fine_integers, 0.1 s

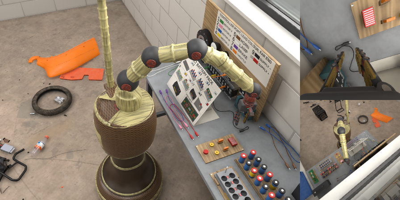R 649 -310 81, 1 6 -100, -95 30 1, 40. Base. Camera -317 -1193 1483, 26 64 -72, 93 -37 1
64934,-31044,8054,-18298,24999,634,3981,0,0,0

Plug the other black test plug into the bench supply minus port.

64870,-31288,8258,-13982,27500,608,3982,-6,-3,-1
